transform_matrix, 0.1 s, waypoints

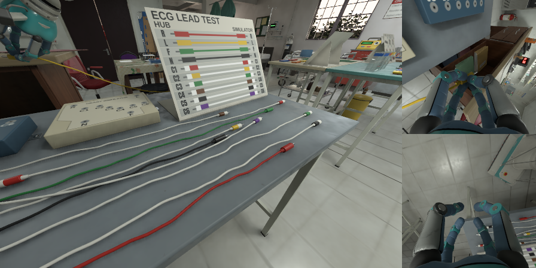R 396 -446 1020, -1 1 -100, 31 95 0, 29, tips 0 -22 123, 21 0 123, 0 21 123, -21 0 123. L 490 522 1020, -22 72 -66, -89 13 44, 3, tips 0 5 121, 13 0 121, 0 -12 121, -5 0 122. Base. Head 8 34. Camera 165 12 1041, 82 11 -56, 14 -99 0
right matrix: -0.949 0.315 -0.010 0.396 0.315 0.949 0.005 -0.446 0.012 0.002 -1.000 1.020; gripper: 0.029; thumb: 0.000 -0.022 0.123; index: 0.021 0.000 0.123; middle: 0.000 0.021 0.123; ring: -0.021 0.000 0.123
left matrix: -0.400 -0.890 -0.220 0.490 -0.685 0.130 0.717 0.522 -0.609 0.438 -0.661 1.020; gripper: 0.003; thumb: 0.000 0.005 0.121; index: 0.013 0.000 0.121; middle: 0.000 -0.012 0.121; ring: -0.005 0.000 0.122
base: 0.000 0.000 0.000
head: 0.137 0.599

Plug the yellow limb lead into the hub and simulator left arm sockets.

right matrix: -0.949 0.315 -0.010 0.396 0.315 0.949 0.006 -0.446 0.011 0.002 -1.000 1.020; thumb: 0.000 -0.022 0.122; index: 0.022 0.000 0.123; middle: 0.000 0.022 0.123; ring: -0.022 0.000 0.123
left matrix: -0.468 -0.881 -0.068 0.492 -0.402 0.144 0.904 0.507 -0.787 0.451 -0.421 1.126; gripper: 0.000; thumb: 0.000 -0.014 0.108; index: -0.013 0.000 0.103; middle: 0.000 0.013 0.103; ring: 0.022 0.000 0.099
base: -0.001 0.000 0.000
